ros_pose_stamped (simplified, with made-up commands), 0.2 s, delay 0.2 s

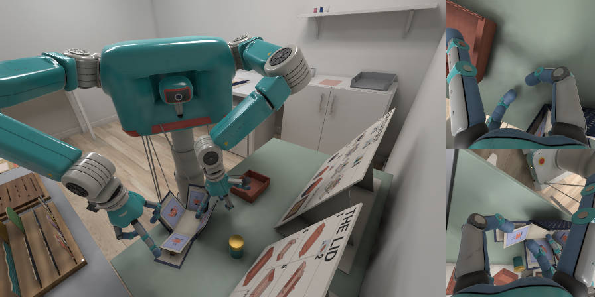R 430 -154 67, -9 27 -96, -30 91 28, 29, tips 0 -21 111, 97 0 108, 0 21 112, -95 0 109. L 372 76 15, -2 18 -98, 98 17 1, 22, tips 0 18 111, 92 0 112, 0 -18 111, -96 0 109. Base. Camera 829 -44 508, -82 23 -52, 30 95 -5
right_pose: {position: {x: 0.4300, y: -0.1543, z: 0.0668}, orientation: {x: 0.157, y: -0.977, z: -0.141, w: 0.021}}
right_gripper: {position: 0.0288}
right_thumb: {thumb_x: 0.0000, thumb_y: -0.0212, thumb_z: 0.1109}
right_index: {index_x: 0.0967, index_y: 0.0000, index_z: 0.1080}
right_middle: {middle_x: 0.0000, middle_y: 0.0210, middle_z: 0.1115}
right_ring: {ring_x: -0.0953, ring_y: 0.0000, ring_z: 0.1094}
left_pose: {position: {x: 0.3718, y: 0.0763, z: 0.0154}, orientation: {x: -0.640, y: -0.763, z: -0.062, w: 0.067}}
left_gripper: {position: 0.0220}
left_thumb: {thumb_x: 0.0000, thumb_y: 0.0178, thumb_z: 0.1115}
left_index: {index_x: 0.0921, index_y: 0.0000, index_z: 0.1122}
left_middle: {middle_x: 0.0000, middle_y: -0.0176, middle_z: 0.1109}
left_ring: {ring_x: -0.0957, ring_y: 0.0000, ring_z: 0.1090}
base: {forward: 0.0000, left: 0.0000, turn_left: 0.000}

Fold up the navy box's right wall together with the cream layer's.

right_pose: {position: {x: 0.4874, y: -0.1246, z: 0.0380}, orientation: {x: 0.428, y: -0.899, z: -0.085, w: 0.044}}
right_gripper: {position: 0.0290}
right_thumb: {thumb_x: 0.0000, thumb_y: -0.0213, thumb_z: 0.1108}
right_index: {index_x: 0.0963, index_y: 0.0000, index_z: 0.1086}
right_middle: {middle_x: 0.0000, middle_y: 0.0211, middle_z: 0.1115}
right_ring: {ring_x: -0.0970, ring_y: 0.0000, ring_z: 0.1077}
left_pose: {position: {x: 0.3695, y: 0.0784, z: 0.0082}, orientation: {x: -0.641, y: -0.758, z: -0.078, w: 0.089}}
left_gripper: {position: 0.0223}
left_index: {index_x: 0.0945, index_y: 0.0000, index_z: 0.1097}
left_middle: {middle_x: 0.0000, middle_y: -0.0178, middle_z: 0.1111}
left_ring: {ring_x: -0.0846, ring_y: 0.0000, ring_z: 0.1170}
base: {forward: -0.0001, left: 0.0000, turn_left: 0.000}
